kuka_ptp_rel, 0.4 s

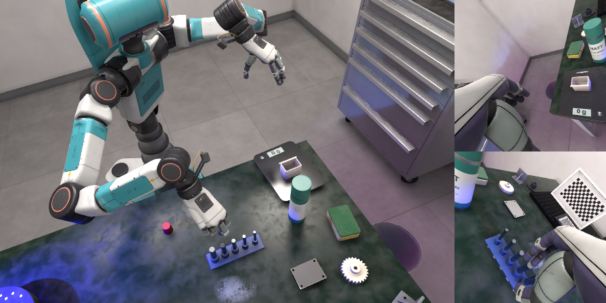R joints 49 67 -25 113 52 -91 50, 542 -386 874, -4 3 -100, 93 -37 -5, 36, tips 15 22 122, 23 73 123, 6 73 123, -9 31 78, -18 32 70. L joints 96 29 -54 116 62 -115 69, 517 63 1031, 0 0 -100, -100 0 0, 93, tips 15 10 122, 21 -103 119, 4 -105 123, -13 -106 119, -28 -102 98. Torso joints 256. Camera 804 -721 1660, -33 56 -76, 91 40 -9

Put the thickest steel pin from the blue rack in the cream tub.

R: PTP_REL {A1 -3.44, A2 2.11, A3 0.63, A4 -3.44, A5 -5.62, A6 2.01, A7 5.82}
R: GRIP(36.3)
